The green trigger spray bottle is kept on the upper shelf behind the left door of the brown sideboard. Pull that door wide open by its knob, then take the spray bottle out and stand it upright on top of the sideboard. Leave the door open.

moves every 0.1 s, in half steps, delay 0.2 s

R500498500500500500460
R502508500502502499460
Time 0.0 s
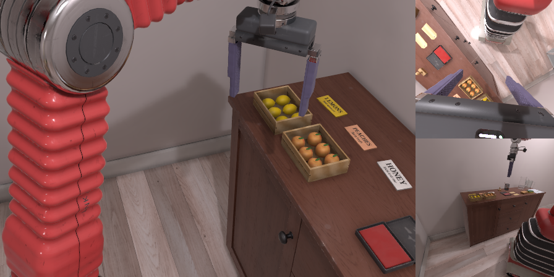C540 R530634432500600500410500544128

R504526499505508497460
R507552498508514494500
R511578499512520493460
R515600500517526490460
R516616500520532487462
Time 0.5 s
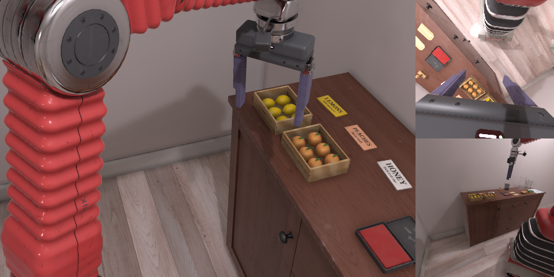C540 R532642432503600504414501550107

R518624501522532485500
R519626499524532486500
R519626499526532486500
R519626499526532486500
R519624499528532487500
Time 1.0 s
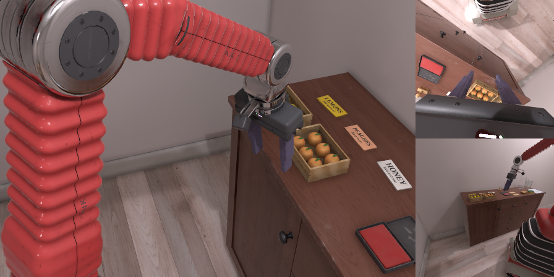C540 R536674433517596520431497572064

R517620498528530489500
R517616496527528490500
R515614498529526491500
R516610496531524493500
R514604495530522495500
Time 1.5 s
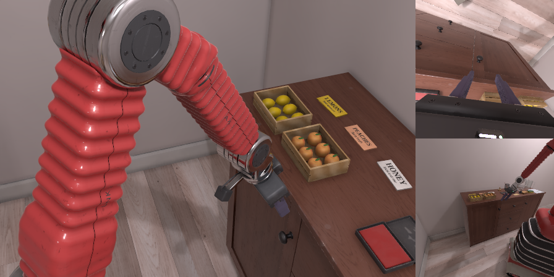C540 R542706432534587535452484586064

R513598497528522495500
R511590499526520494500
R511572499524516496500
R507552498517510496500
R504530499511506499500
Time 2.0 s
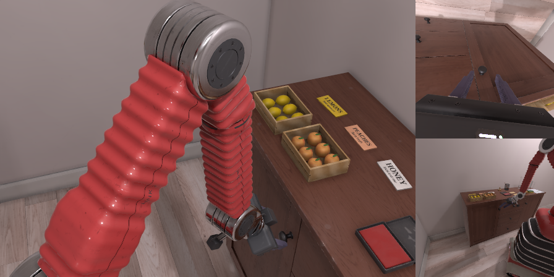C540 R545732432545576548468464588064

R502512500
hold
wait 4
R500496498
hold
hold
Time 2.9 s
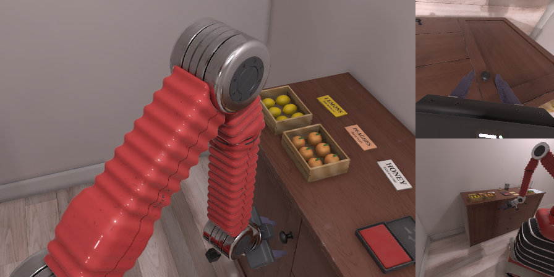C540 R546738432548572551471458586064

hold
R506504508502500499488
R514512516
R523520524
R526522527
R521520522
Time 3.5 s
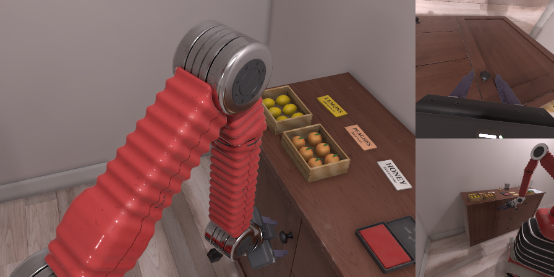C540 R547739433548571551471457586064

R514514516
R508506508
hold
hold
R500496500500500500460
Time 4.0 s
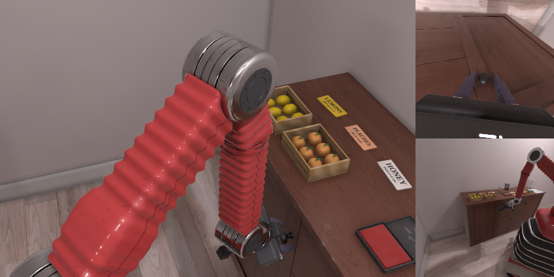C540 R552744438548571551471457586052

R500496500500500500460
R500496500500500500460
hold
R500498500500500500460
R500498502500500500463
hold
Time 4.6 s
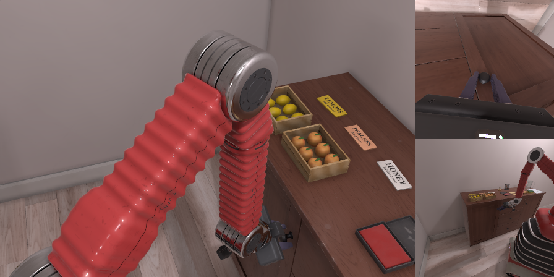C540 R552744438548571551471458586037

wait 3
R486496498500504500500
R469498494500508500500
R445498490502514500500
R423498486502520500500
R404498488502524500500
